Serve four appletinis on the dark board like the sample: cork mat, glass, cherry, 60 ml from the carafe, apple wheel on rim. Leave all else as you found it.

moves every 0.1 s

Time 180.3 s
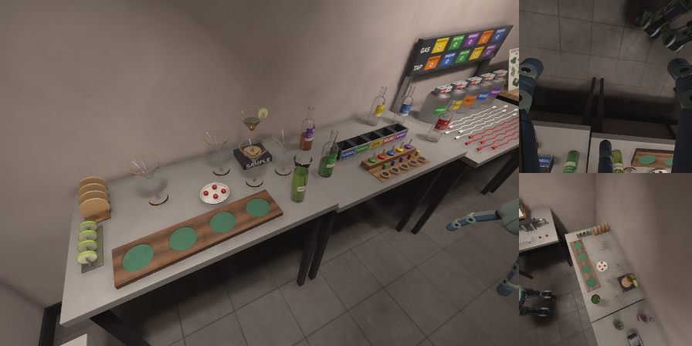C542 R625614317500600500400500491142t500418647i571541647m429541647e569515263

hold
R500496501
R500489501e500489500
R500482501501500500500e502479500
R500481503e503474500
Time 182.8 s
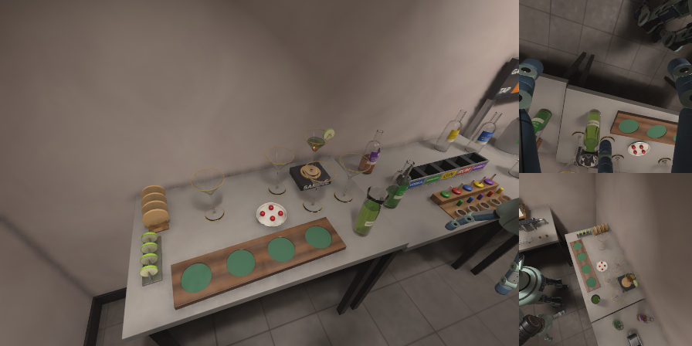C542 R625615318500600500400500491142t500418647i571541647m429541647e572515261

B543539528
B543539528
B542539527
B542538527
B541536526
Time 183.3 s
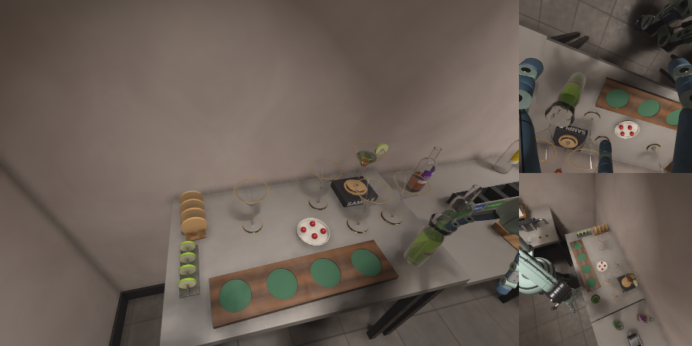C542 R625615318500600500400500491142t500418647i571541647m429541647e572515261

B539534525
B535532523
B532529521
B528526518
B525523516
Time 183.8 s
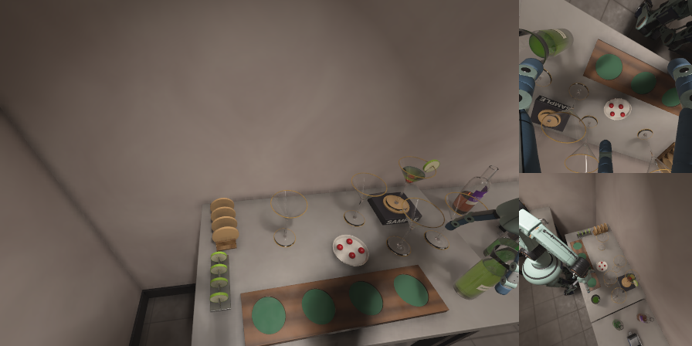C542 R625615318500600500400500491142t500418647i571541647m429541647e571514262

B522519514
B518515511
B512510508
B507506505
hold
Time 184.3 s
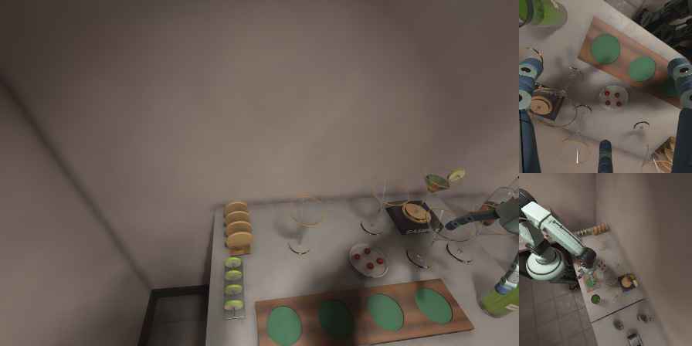C542 R625615318500600500400500491142t500418647i571541647m429541647e570514263

hold
hold
hold
hold
R491500502500499500500t500507500i494497500m506497500
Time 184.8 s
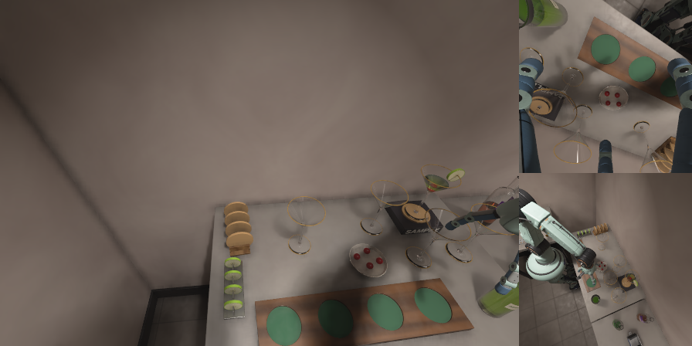C542 R625615318500600500400500491142t500419647i570541647m430541647e570515263

R481501504t500512500i490494500m510494500
R471501505500498500500t500511500i490494500m510494500
R466502506500497500500t500509499i491495499m509495499
R464502507500496500500t500506500i491495500m509495500
R464502508500497500500t500505500i490495500m510495500
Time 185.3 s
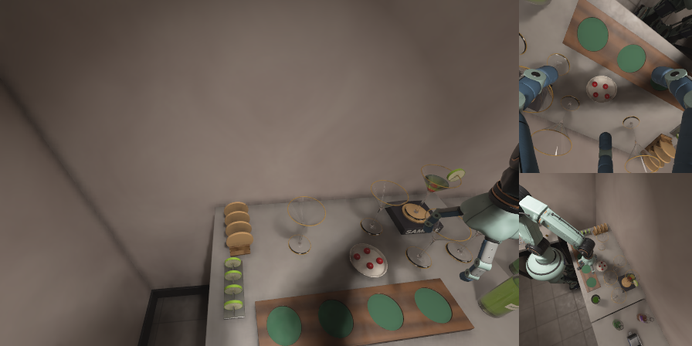C542 R608616321501600500401501486111t500435647i554531647m446531647e563513260

R463502508500497501500t500505500i490494500m510494500
R463503508500497501500t500507500i490494500m510494500
R464503509500496501500t500508500i490494500m510494500
R464503509500496501500t500508500i490494500m510494500
R464503508500497501500t500508500i490494500m510494500
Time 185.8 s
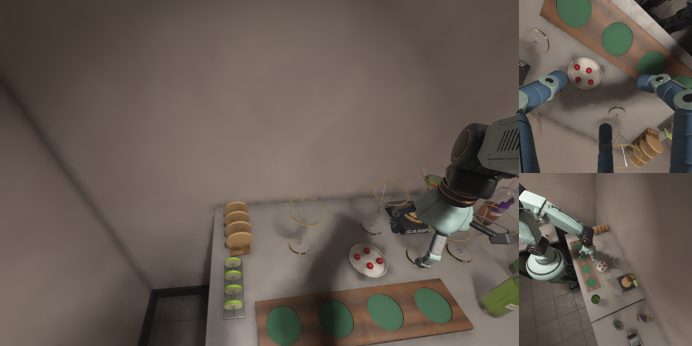C542 R588617325501600500402500480080t500446647i539523647m461523647e558512257

R464503508500497500500t500509500i490494500m510494500
R464503508500496500500t500508500i489494500m511494500
R465502508501496501500t500511500i489494500m511494500
R464502509501496501500t500512500i489494500m511494500
R463502509500496501500t500512500i495497500m505497500
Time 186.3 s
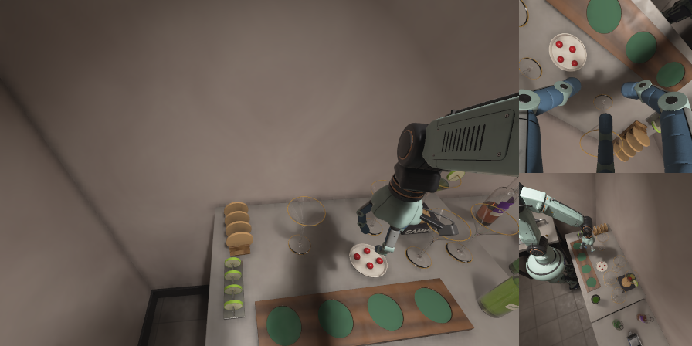C542 R569619330501600500404501473046t500462647i523514647m477514647e556512256

R464503508500496501500t500513500i495497500m505497500
R465503508500496501500t500513500
R465503509500496501500t500503499i493496498m507496498
R465503509500496501500t500509496i485491493m515491493
R464503509500495501500t500503500i501500500m499500500
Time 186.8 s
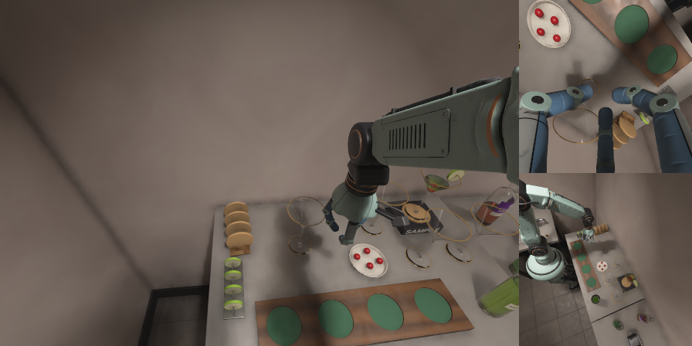C542 R549620334500600500406500465018t500477645i512507643m488507643e553512260

R463503509500495501500i505503502m495503502
R464504509500495500500
R465504509500495500500
R465504509500495501500
R465505510500495501500
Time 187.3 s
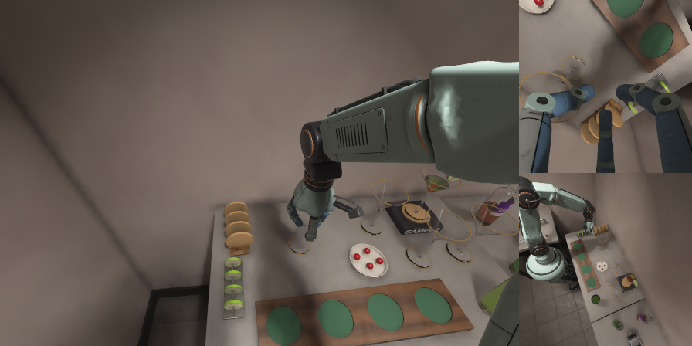C542 R530622339501600500410500457029t500477647i519511647m481511647e549515267

R465507510501495501500
R465508511501495501500
R465508511500495501500
R466510512500495500500
R467511513500496500500
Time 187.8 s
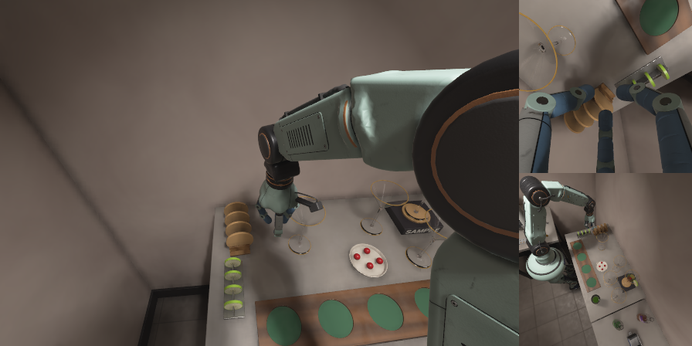C542 R511627345501600500414501448029t500477647i519511647m480511647e542519276

R468513513500496501500
R469514513500495501500
R470515514501495501500
R471517515501495501500
R472518515500496500500
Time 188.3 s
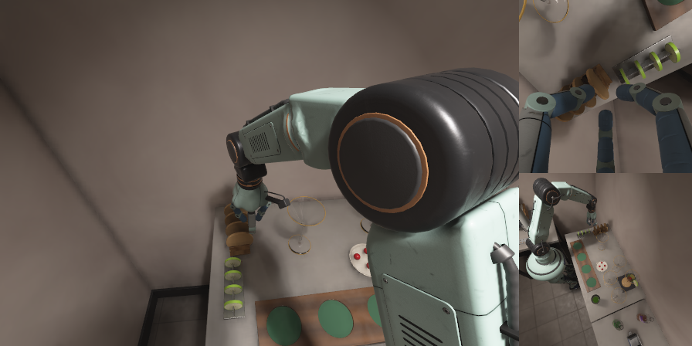C542 R495635352500600500419500441029t500477647i519511647m480511647e532527287

R473519515500496500500
R473520516500496501500
R475521516501496501500
R476521516501497500500
R481517513500498500500
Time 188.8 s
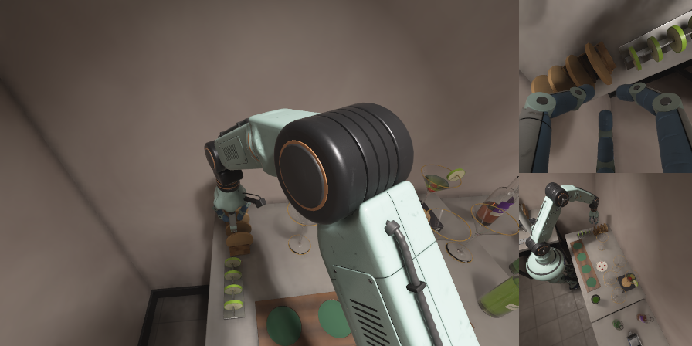C542 R481646361501600500423500436029t500477647i519511647m480511647e522538297

R487512509500498501500
R494506504
hold
hold
hold
hold
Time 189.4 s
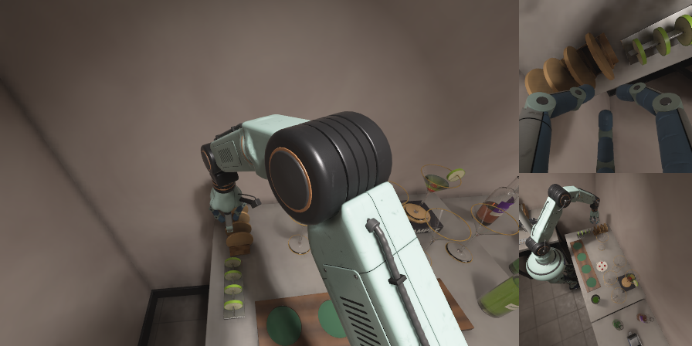C542 R478648362500600500424500435029t500477647i520511647m480511647e519542300

R504507501
R508514501
R512520502500500499500
R514524502
R511525502
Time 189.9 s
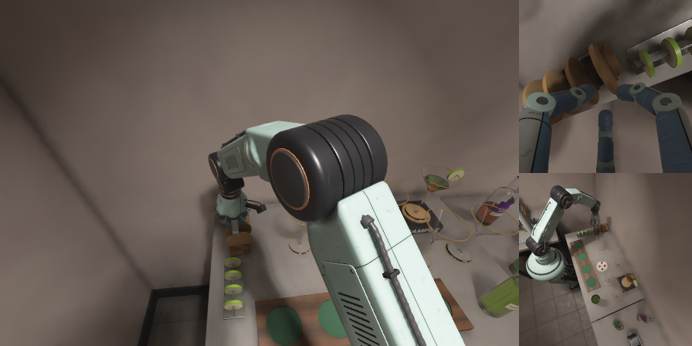C542 R483656363501600500424500435029t500477647i519511647m480511647e520545303

R507523501
R503519500
R500514500501500500500
R500508500
hold
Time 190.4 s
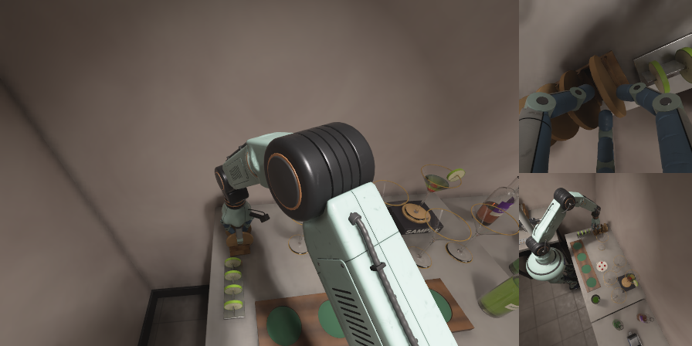C542 R485665363501600500424501435029t500477647i519511647m480511647e519548306

R500500500
Rt500505500i496497500m504497500
hold
Rt500505500i496497500m504497500
Rt500505500i495498500m505498500
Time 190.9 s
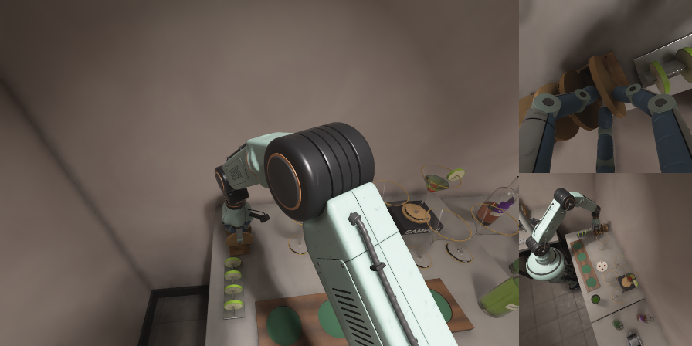C542 R485665363501600500424501435019t500483647i516509647m484509647e519548306

Rt500505500i495498500m505498500
Rt500505500i495497500m505497500
Rt500505500i498498500m505497500
Rt500500499i500500499m505497500
Rt500499499m506497499
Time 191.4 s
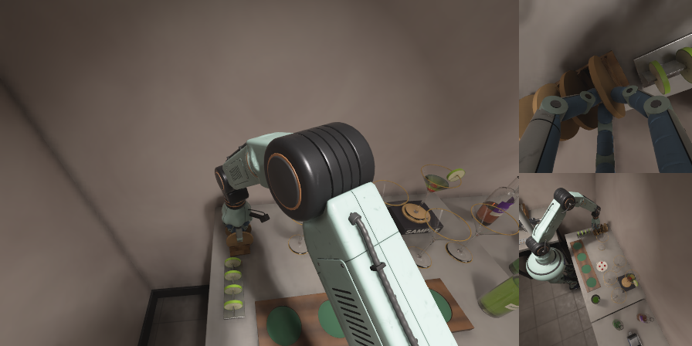C542 R485665363501600500424501435011t500487647i514508647m490505648e519548306

Rm506497499
Rt500503499i495497498m504498497
Rt500507497i490494495m508496494
Rt500510495i485492492m513494491
Rt500509496i484492492
Ri485492492
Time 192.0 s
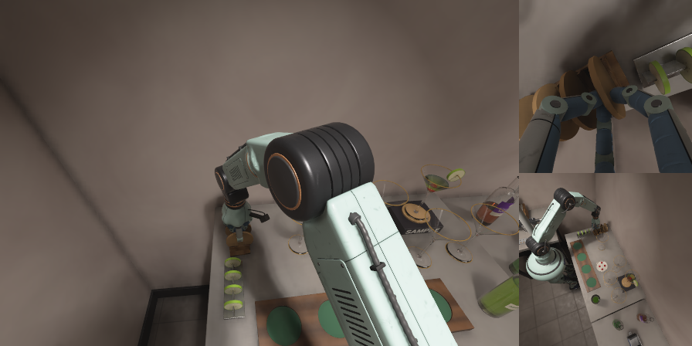C542 R485665363501600500424501435004t500491645i513507646m494501645e519548306

hold
hold
R500491500
R500481500
R500473499
R500470498498500500500
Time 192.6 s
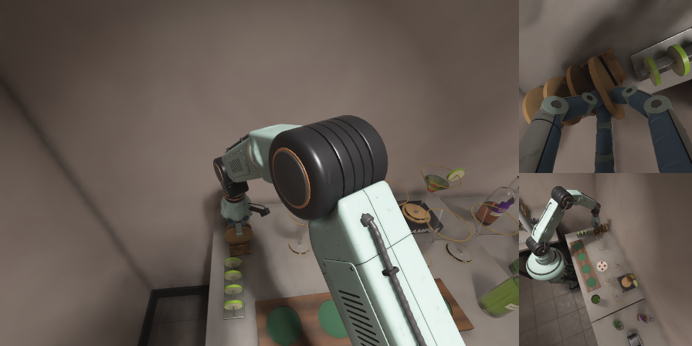C542 R485656363500600500424501435004t500491645i513507647m494501645e520545303

R504475492495499499500
R509483486491499498500
R513489478487498497500i485491491m512497493
R515490474484497496500
R517494471482497495500
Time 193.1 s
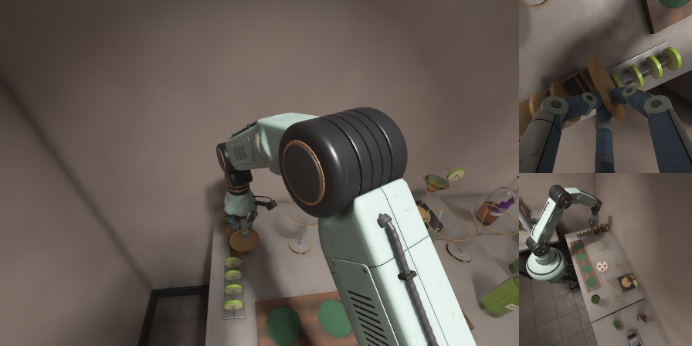C542 R491648352506598479426490433004t500491645i513507646m494501645e523541301

R518498471482498495500
R518502471482498495500
R517505470482497495500
R517508470481497495500
R518511471482497495500m512498494
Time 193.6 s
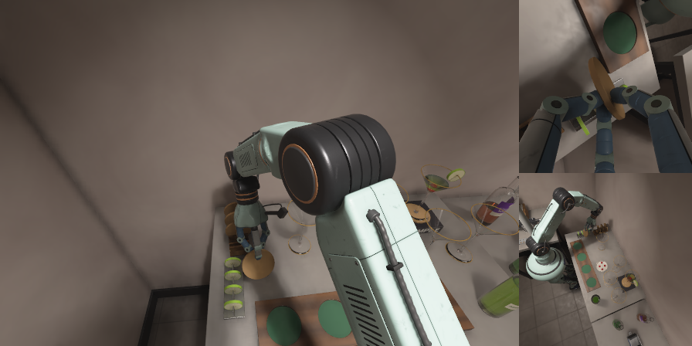C542 R501650335516585449428475435004t500491645i513507646m494501645e523545305

R518515470482497495500
R517517470482497495500
R517521470482497495500
R517524471483498495500
R516525473484498496500
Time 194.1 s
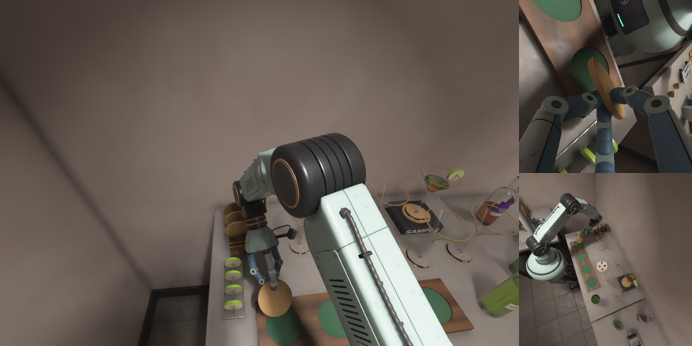C542 R511660318526562426428462442004t500491645i513507647m494502645e521556312

R514524476486498497500
R510521482489498497500
R506514488493499498500
R503507494
hold
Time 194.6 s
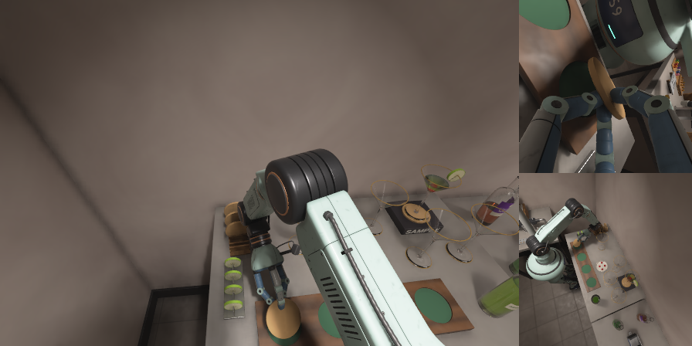C542 R515668311530550419428457447004t500491645i513507646m494502645e519566317

Rm512499494
hold
R500501500
R502505500
R504510499
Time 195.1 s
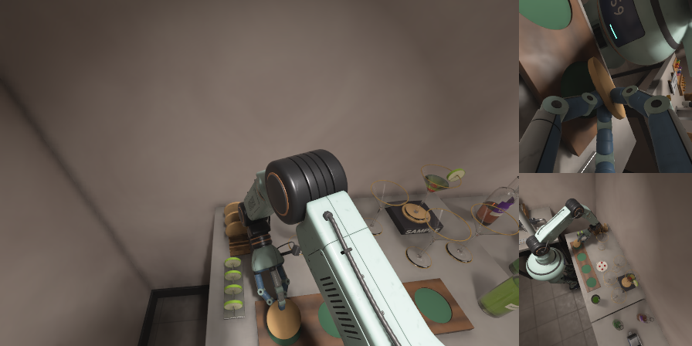C542 R515669311530550419428457446004t500491645i513507647m494502645e519567318

R504510498
R503508497500499499500
R502505497
R501504497500500500500t500505497i488493493m509499496
R501502498t500502499i496498498m503500499
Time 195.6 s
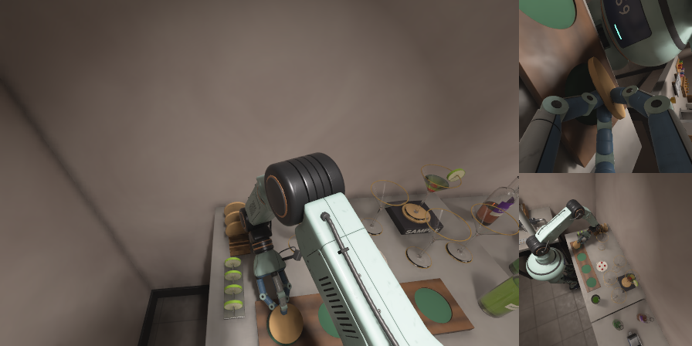C542 R517673310531550419427457446004t500491645i513507647m494502645e519569319

Rt500499500i501500500m499501500
Rt500497500i502501500m497502500
Rt500495500i504502500m496503500
Rt500491501i505503500m490507501
hold
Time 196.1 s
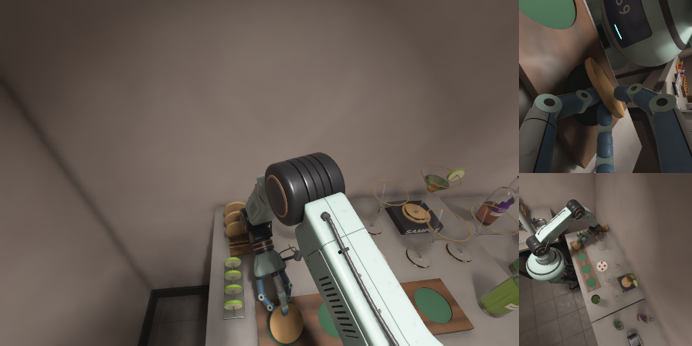C542 R517673310531550419428457446019t500483646i518510647m487507646e519569319

Ri500500499
R500501500
R499505502i498499500
R498509504
R497510506501500500500
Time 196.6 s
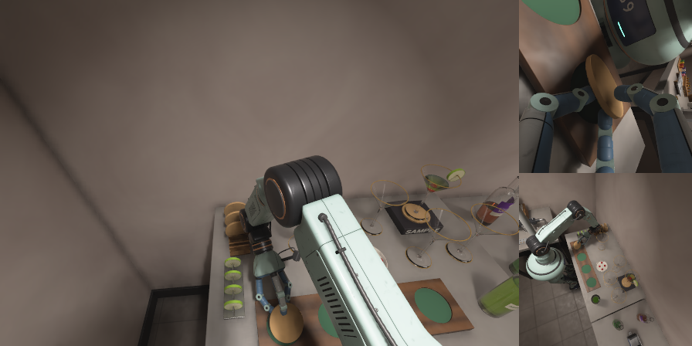C542 R516675311531550419428457446024t500480646i517510647m482510646e519571319

R497508507503500501500
R496504509505500502500
R495501510506500503500
R495501510507500503500
R496501508505500502500
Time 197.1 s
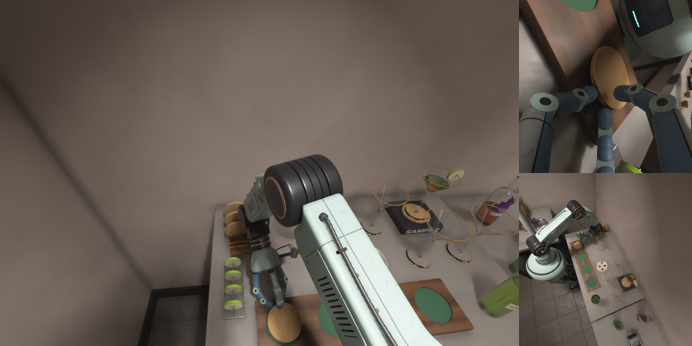C542 R514677316528559424429459442024t500480646i517510647m482510646e519570319

R498501503503500501500
R500501498
R502501495
R502501495
R501500496
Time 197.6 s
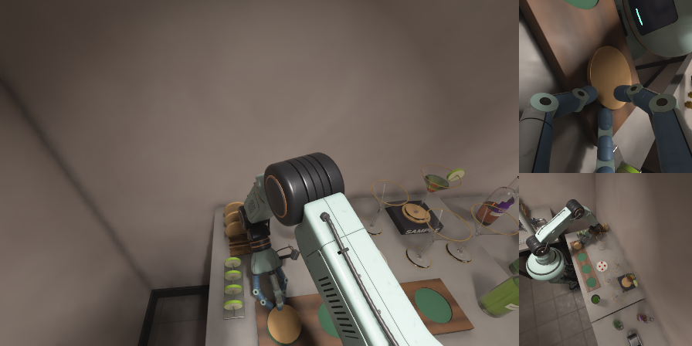C542 R514678315528560425430460441024t500480646i517510647m482510646e519569318

R501500497
hold
hold
hold
R499491503
R497481506t500496500i503502499m498502500
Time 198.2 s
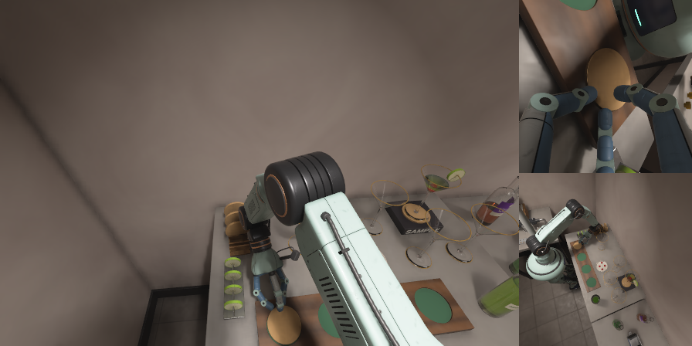C542 R514677314528560425429460441024t500480646i517510647m482510646e519568318

R493477511503500500500i503502499
R488477516507500500500i502502500
R482478522512500499500
R476477528516501500500
R472477532519501500500
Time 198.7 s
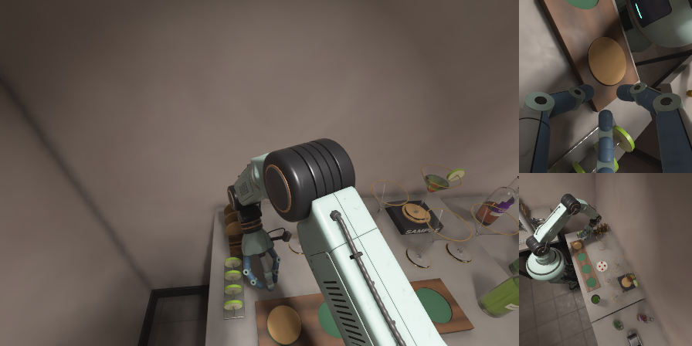C542 R506664325528572436429471436030t500477646i520512646m481511646e518558312

R473478534519501500500
R473478535519501500500
R473480536519501500500
R472483538520500500500
R472487540520500500500
